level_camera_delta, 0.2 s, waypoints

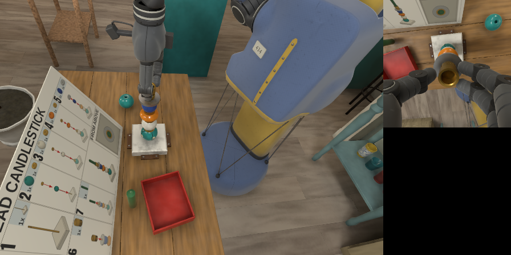R -48 400 428, 0 100 0, 2 0 100, 32, tips 0 -28 177, 15 26 178, -15 26 178. Camera 663, 12 79 60, 99 -16 0

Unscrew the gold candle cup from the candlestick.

R498500500500553500501t500500499i500501500m500500500
